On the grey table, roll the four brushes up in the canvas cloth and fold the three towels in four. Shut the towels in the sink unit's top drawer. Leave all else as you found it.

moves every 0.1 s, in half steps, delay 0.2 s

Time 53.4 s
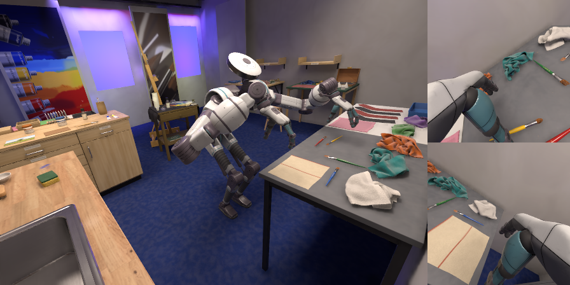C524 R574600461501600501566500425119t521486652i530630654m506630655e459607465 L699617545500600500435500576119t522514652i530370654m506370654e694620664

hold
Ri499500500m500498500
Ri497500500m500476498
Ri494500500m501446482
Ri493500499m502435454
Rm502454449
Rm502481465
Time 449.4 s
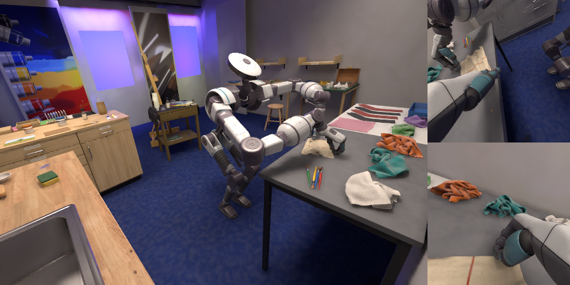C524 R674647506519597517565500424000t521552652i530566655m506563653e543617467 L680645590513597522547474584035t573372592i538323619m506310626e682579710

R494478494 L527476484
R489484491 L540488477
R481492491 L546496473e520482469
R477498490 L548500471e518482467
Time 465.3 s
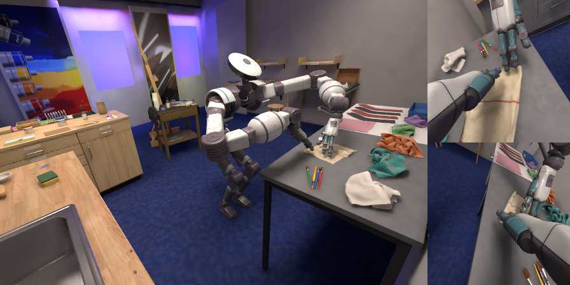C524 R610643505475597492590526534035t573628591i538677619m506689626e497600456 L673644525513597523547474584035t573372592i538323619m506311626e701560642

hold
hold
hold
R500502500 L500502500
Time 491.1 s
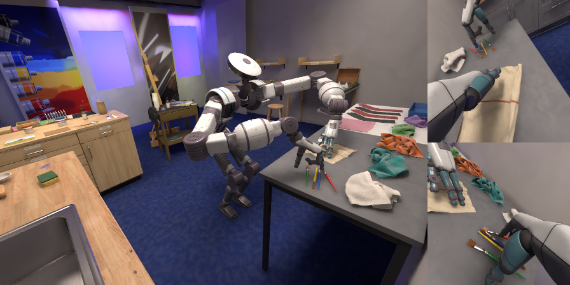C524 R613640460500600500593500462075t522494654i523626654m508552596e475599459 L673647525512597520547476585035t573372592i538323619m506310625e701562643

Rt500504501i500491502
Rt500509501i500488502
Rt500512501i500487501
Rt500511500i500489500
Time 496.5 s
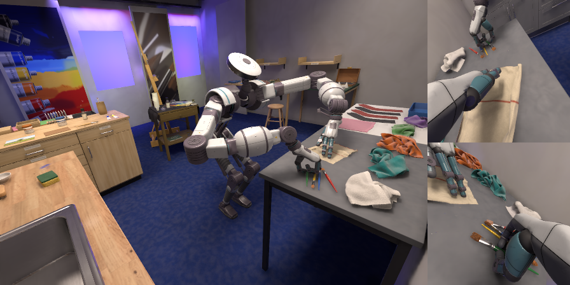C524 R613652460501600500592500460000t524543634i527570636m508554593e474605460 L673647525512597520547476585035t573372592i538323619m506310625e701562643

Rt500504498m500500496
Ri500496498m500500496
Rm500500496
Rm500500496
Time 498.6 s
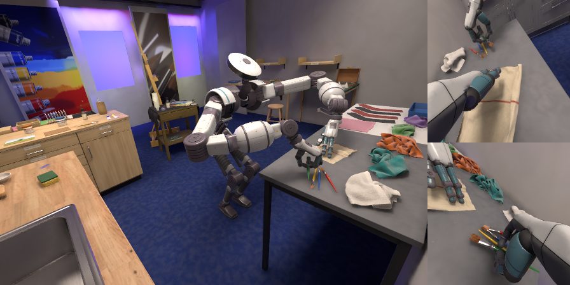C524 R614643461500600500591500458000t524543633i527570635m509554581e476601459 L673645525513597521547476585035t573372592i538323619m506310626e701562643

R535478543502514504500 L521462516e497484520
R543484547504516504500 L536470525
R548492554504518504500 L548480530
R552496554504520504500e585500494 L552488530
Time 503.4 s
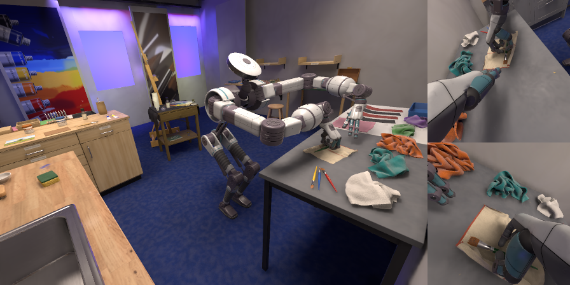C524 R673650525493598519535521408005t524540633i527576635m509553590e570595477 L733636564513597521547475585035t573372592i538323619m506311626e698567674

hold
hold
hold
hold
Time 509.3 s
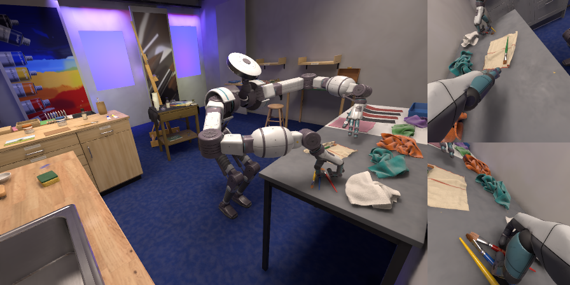C524 R632651447500600500598500481007t524539633i526579635m509555593e492596456 L732636564513597521547475585035t573372592i538323619m506311626e698567674

Rt500502500i500495500
Rt500503500i500495500
Rt501503500i501495500
Rt501503501i501495500
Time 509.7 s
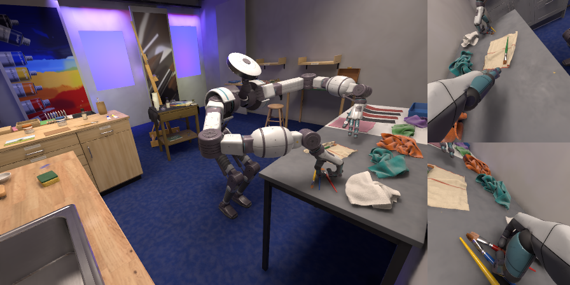C524 R632651447500600500598500481000t524543633i527571636m509555593e492596456 L732636564513597521547475585035t573372592i538323619m506311626e698567674

Rt501500500i500499499
Rt501502498i501497497m500500497
Rm500499496
Rt501504499i501496498m500499496
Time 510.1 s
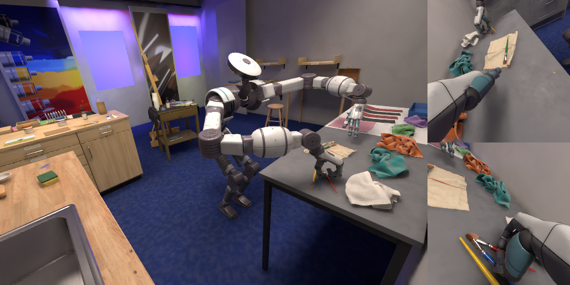C524 R632651447500600500598500481000t524543633i527570636m509555593e492596456 L732636564513597521547475585035t573372592i538323619m506311626e698567674

Rm500500496
Rm500500496
Rm500500496
hold
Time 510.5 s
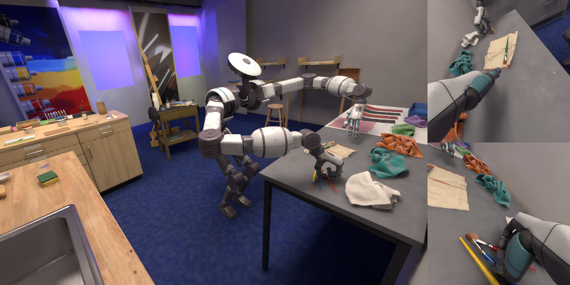C524 R632651447500600500598500481000t524543633i528570636m509554587e492596456 L732636564513597521547475585035t573372592i538323619m506311626e698567674

R500500500m500500496e496494500
R500492500e496492500
R500484500e496492500
R500480500m500501499e500488498
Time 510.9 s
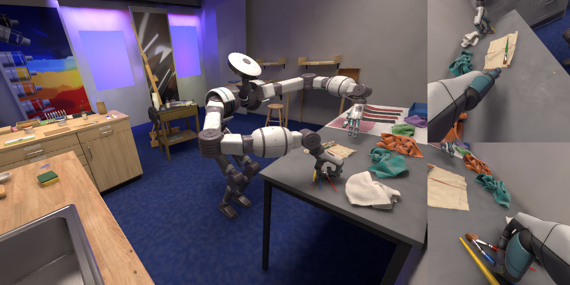C524 R632651447500600500598500481000t524543633i528570635m509554582e492595456 L733636564513597521547475585035t573372592i538323619m506311626e698567674

R500478500e502488498
R500480500
R500480500
R500482500
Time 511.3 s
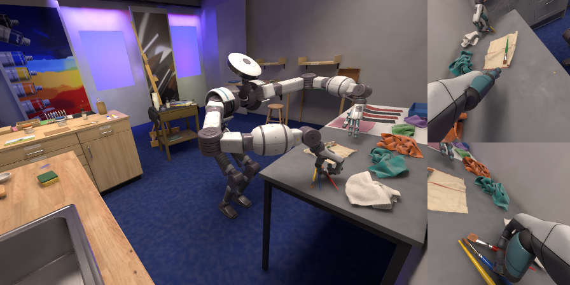C524 R632647447500600500598500481000t524543633i528570635m509555581e492593456 L733636564513597521547475585035t573372592i538323619m506311626e698567674

R500488500
R500496500
R500500500
hold
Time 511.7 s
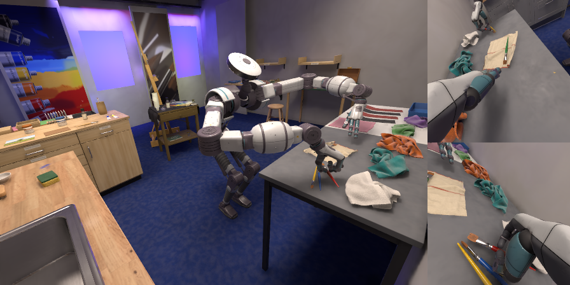C524 R632644447500600500598500481000t524543633i528570635m509555581e492592455 L733636564513597521547475585035t573372592i538323619m506311626e698567674

hold
R502498502500502500500
R504494504500506500500
R507490511500512502500
R511486515502516502500
R515482521502522502500
R516480525500526502500
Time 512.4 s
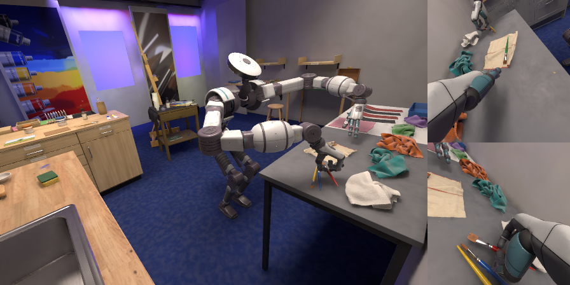C524 R633643449499600500597501475000t524543633i528570635m509555581e494591455 L732636564513597521547475585035t573372592i538323619m506311626e698567674

R520482530500526502500
R522486534502526502500e536488499
R523490538502528504500e542488499
R527494546502528504500e548490499
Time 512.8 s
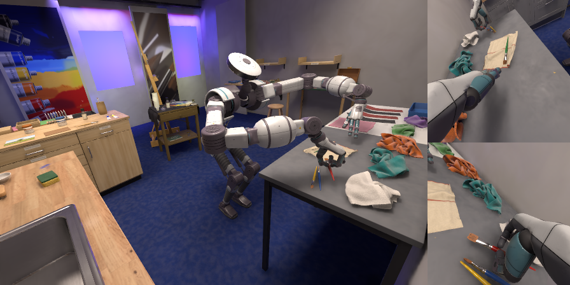C524 R636639453498600501592502460000t524543633i528570635m509555581e498590455 L733636564513597521547475585035t573372592i538323619m506311626e698567674

R530500554504526504500e554492500
R532502562504524504500
R531500568504520504500
R531498570504520504500t501504498i500497499
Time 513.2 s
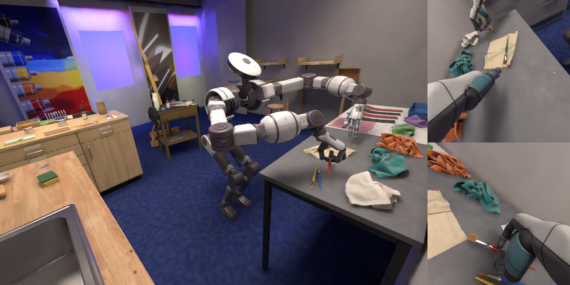C524 R642638462497600503582505443000t524543633i528570635m509555581e507588455 L733636564513597521547475585035t573372592i538323619m506311626e698567674

R529500568504520504500
R529502570504518504500e567494511
R529502570504516504500e567492513
R529500570504516504500e567496515
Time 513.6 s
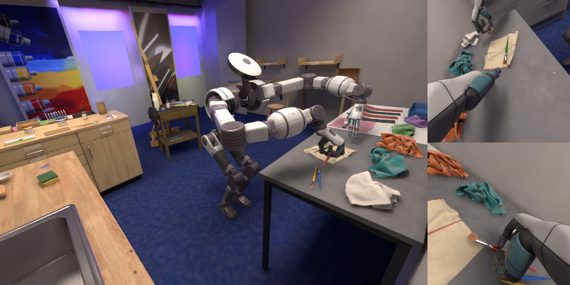C524 R649638478495600507571509430000t524543633i527570636m509555581e524588457 L733636564513597521547475585035t573372592i538323619m506311626e698567674

R531500568504518504500e569498517
R531502568504518504500
R533502567504518504500
R533502567504518504500
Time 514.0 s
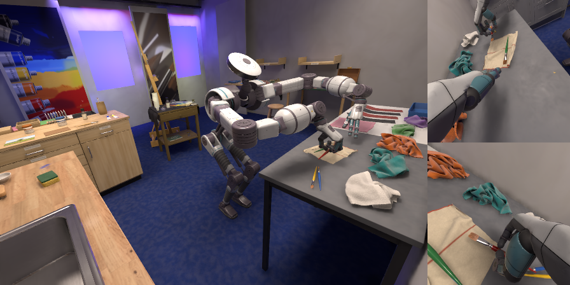C524 R655638493493599510561512422000t524543633i527570636m509555581e538587460 L732636564513597521547475585035t573372592i538323619m506311626e698567674

R535500565504518504500e574498529
R537502565504518504500e576496534
R542506561504518502500e572504535
R542514559506518502500e567512537
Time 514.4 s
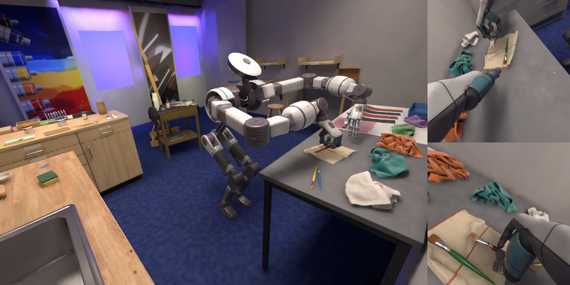C524 R661638505492599513551515416000t524543633i527570636m509555581e550588464 L733636564513597521547475585035t573372592i538323619m506311626e698567674

R537522549504516502500
R531526538504514502500
R522524526504510502500
R515516517502506500500
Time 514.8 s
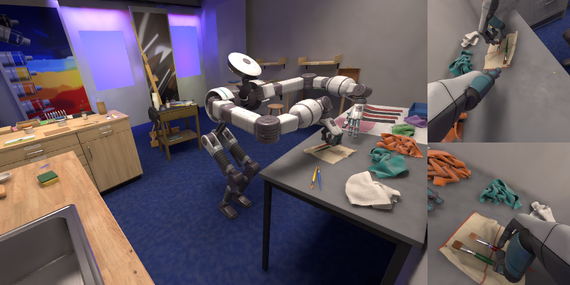C524 R669641518492598517540519410000t524543633i527570636m509555581e564590472 L733636564513597521547475585035t573372592i538323619m506311626e698567674

R507508509
hold
hold
hold
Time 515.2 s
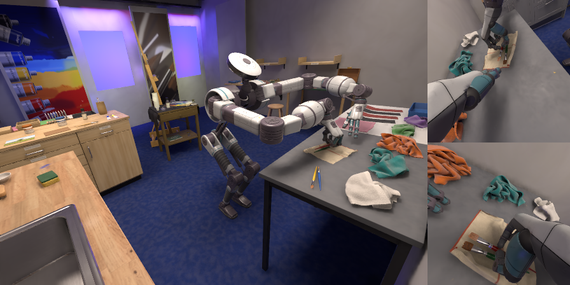C524 R673645522493598519535521409000t524543633i527570636m509555581e569593475 L733636564513597521547475585035t573372592i538323619m506311626e698567674

R500502500
R500506500
R500512500
R500514500
R500516500
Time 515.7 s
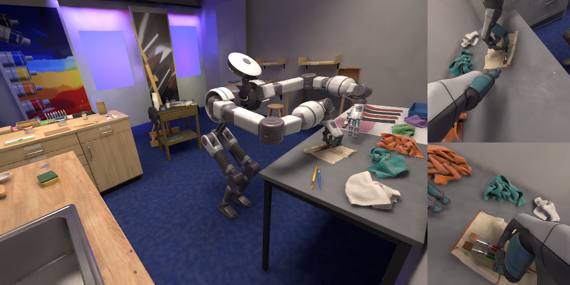C524 R673645522493598519535520409000t524543633i527570636m509555581e569593475 L733636564513597521547475585035t573372592i538323619m506311626e698567674

R500516500
R500514500
R500510500
Ri501495498
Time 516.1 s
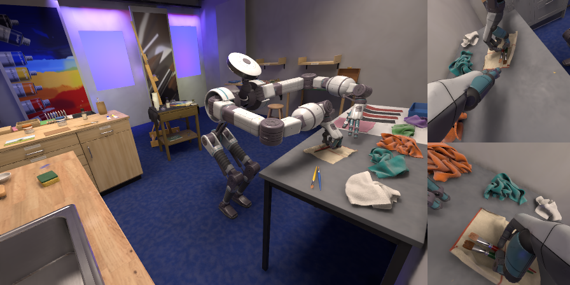C524 R673649522493598519535520409000t524543633i527570636m509555581e569595476 L733636564513597521547475585035t573372592i538323619m506311626e698567674

hold
hold
Ri500497498m500500501
Rt500500499i499501498m500499505
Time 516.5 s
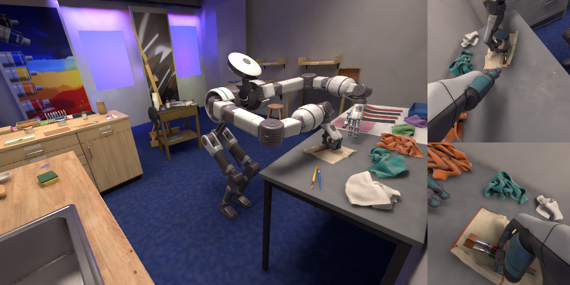C524 R673650522493598519535520409000t524543633i528570636m509555581e568596476 L733636564513597521547475585035t573372592i538323619m506311626e698567674

Rt500497500i499507499m500500507
Rt500495500i499508500m500501506
Rm500501505
hold
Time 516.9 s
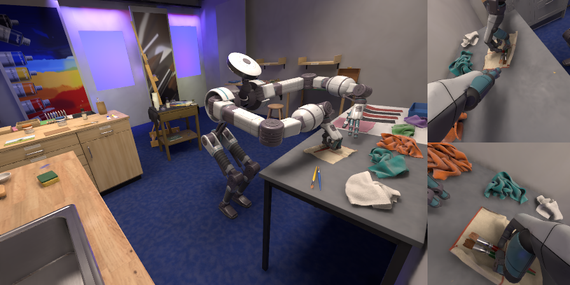C524 R673650522493598519535520409002t524542633i527574635m509555587e568596476 L733636564513597521547475585035t573372592i538323619m506311626e698567674

Rm500500502
Rm500500502
hold
Rm500499502
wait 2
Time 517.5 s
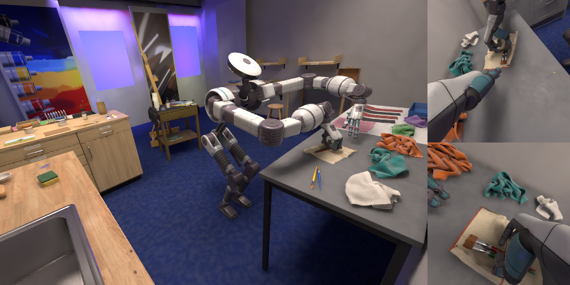C524 R673650522493598519535520409008t524538633i526578636m509555592e568596476 L733636564513597521547475585035t573372592i538323619m506311626e698567674

R500490500e502488500
R500478500e502480498
R500460500
R498452498
R491454487498490500500
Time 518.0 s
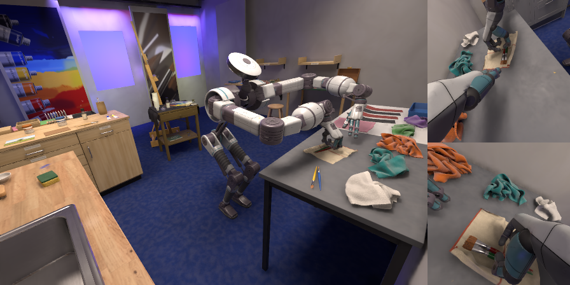C524 R673647522493598519535520409008t524538633i526578636m509554593e569594475 L733636564513597521547475585035t573372592i538323619m506311626e698567674

R480468472494480498500
R467480454494476496500e442482464
R458486439494478496500e425486456
R453490432496480496500e421490458
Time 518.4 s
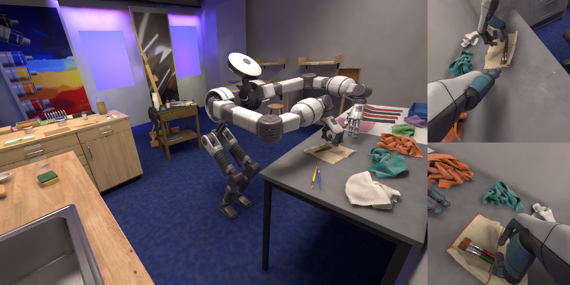C524 R670638518492598516543518412008t524538633i526578636m509554593e566589473 L733636564513597521547476585035t573372592i538323619m506311626e698567674

R451494434496482498500e417496460
R453494434496484498500e416496464
R453496432496484498500e416498468
R453496432496484498500e418498472
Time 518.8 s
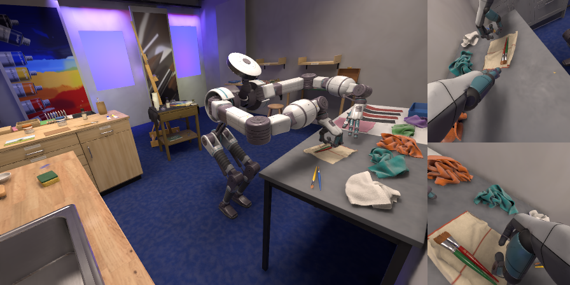C524 R661636504493599512556514418008t524538633i526578636m509554593e550587464 L732636564513597521547475585035t573372592i538323619m506311626e698567674

R451498432496486498500e420500476
R453498432496486498500e415500478
R453498432496486498500e417500482
R451498434496484498500e413500484
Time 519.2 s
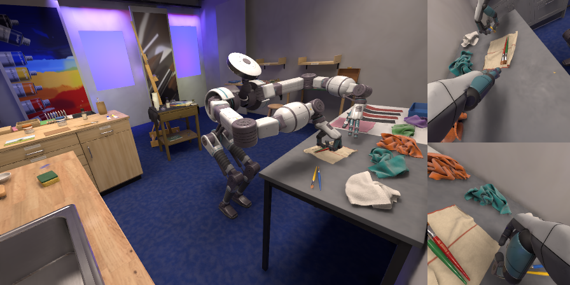C524 R651636490493599508565511425008t524538633i526578636m509554593e533586458 L733636564513597521547476585035t573372592i538323619m506311626e698567674

R451498434496484498500e417500488
R451500434496484496500e416502492
R451500434496482496500e412502494
R449506434496482496500e414506498
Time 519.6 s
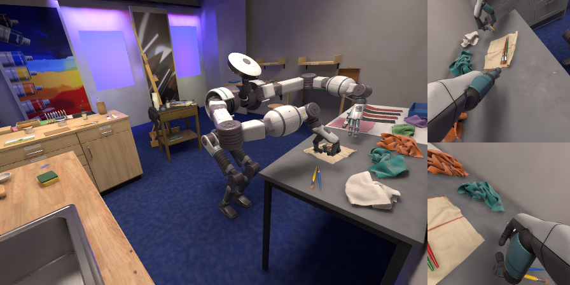C524 R641635476494600505573507432008t524538633i526578636m509554593e515586455 L733636564513597521547476585035t573372592i538323619m506311626e698567674

R449508434496484496500e416504500
R451510434498484496500
R450514436498484496500
R456510443498486496500
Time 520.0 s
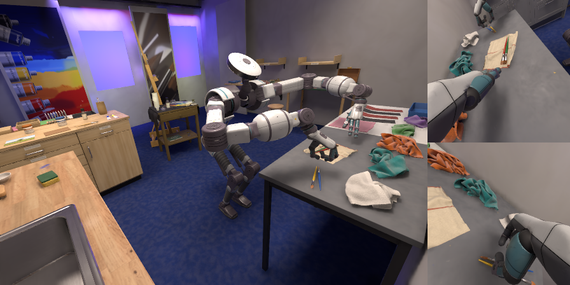C524 R629637461497600502582503443008t524538633i526578636m509554593e494587455 L732636564513597521547475585035t573372592i538323619m506311626e698568674

R461512453498488496500
R472508466498490498500
R482506477498494498500
R491504489
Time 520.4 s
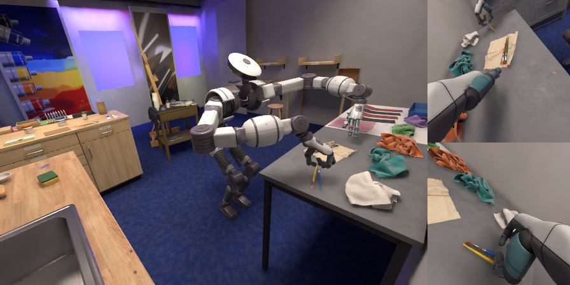C524 R621639450499600501587501451008t524538633i526578636m509554593e482589456 L732636564513597521547475585035t573372592i538323619m506311626e698568674

R496502496
hold
hold
R500504500t500499500i500502499e500494500
R502508500t500495500i499505499
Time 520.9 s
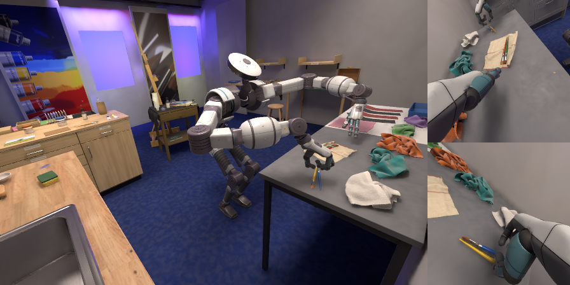C524 R619640449500600500588500452008t524538633i526578636m509554593e480590457 L733636564513597521547475585035t573372592i538323619m506311626e698568674

R502514498500498500500t500492500i499508500
R502522500t501490500i499510500
R502526498500498500500t500492500
R502524498
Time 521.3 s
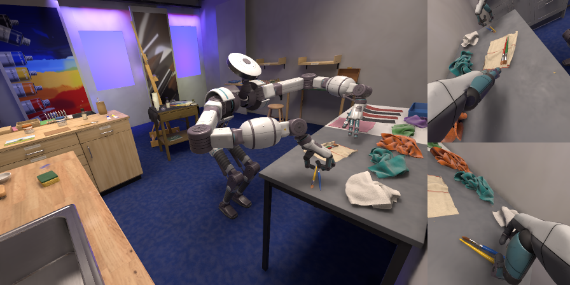C524 R620641449500600500588500453015t524533633i526583635m509554593e481589457 L732636564513597521547475585035t573372592i538323619m506311626e698567674

R500518498
R500512500500498500500
hold
hold
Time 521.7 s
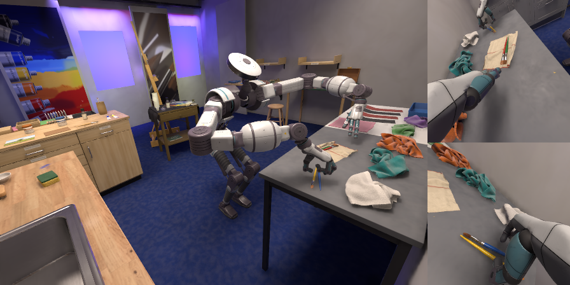C524 R620646449500600500589500454026t524526633i525590635m509554593e481592457 L733636564513597521547475585035t573372592i538323619m506311626e698567674

hold
R500502500
R500506500
R500512500
R500518500
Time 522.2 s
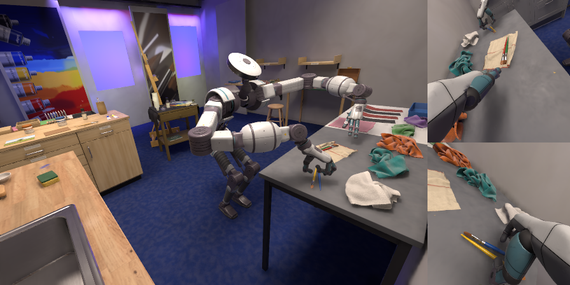C524 R620647449500600500589500454026t524526633i525590635m509554593e481592457 L733636564513597521547475585035t573372592i538323619m506311626e698567674

R500520500
R500518500
R500514500
R500510500
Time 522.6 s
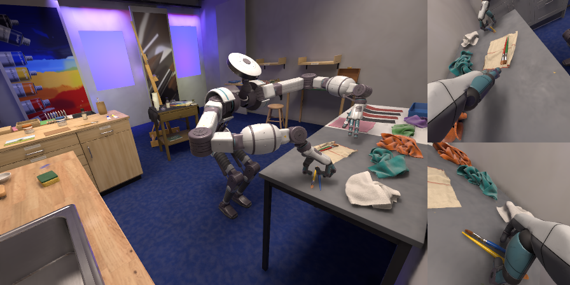C524 R620650449500600500589500454026t524526633i525590635m509554593e481593457 L733636564513597521547475585035t573372592i538323619m506311626e698567674

hold
hold
hold
Rt500503500i500497500
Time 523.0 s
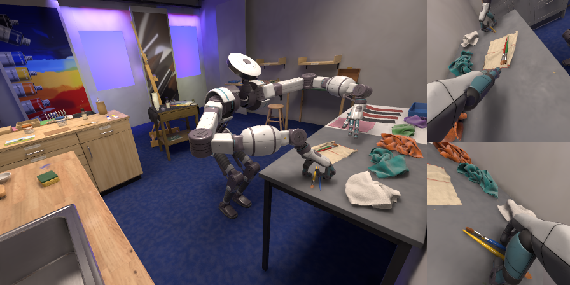C524 R620652449500600500589500454026t524526633i525590635m509554593e481594457 L733636564513597521547475585035t573372592i538323619m506311626e698567674

Rt500505500i500495500
hold
Rt500503500i500495500
Rt500502500i500495500
Rt500502500i500495500
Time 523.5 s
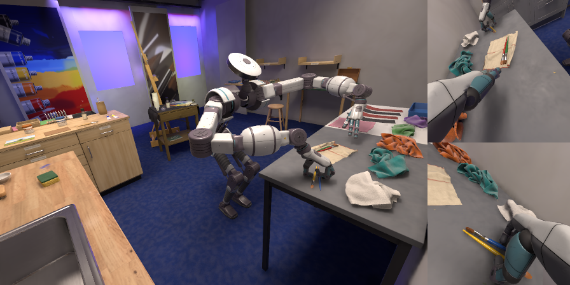C524 R620652449500600500589500454019t524530633i525585635m509554593e481594457 L733636564513597521547475585035t573372592i538323619m506311626e698567674

Rt500503500i500495500
Rt500503500i500495500
Rt500503500i500495500
Rt500504500i500495500
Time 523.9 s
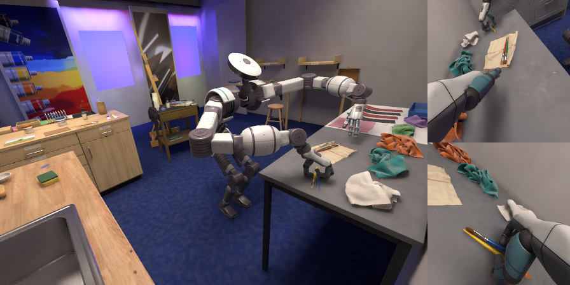C524 R620652449500600500589500454012t524534633i526578635m509554593e481594457 L733636564513597521547475585035t573372592i538323619m506311626e698567674

Ri500495500
Rt500504500i500495500
Rt500500499i500499499
Rt501502498i501498498m500500497
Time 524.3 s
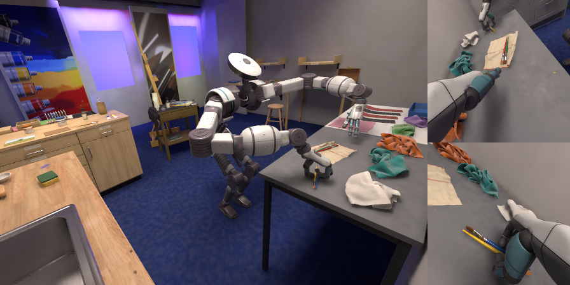C524 R620652449500600500589500454007t524537634i527574636m509554593e481594457 L733636564513597521547475585035t573372592i538323619m506311626e698567674

Rm500499496
Rt501504499i501497499m500499496
Rm500500496
Rt500504499i500496499m500500496
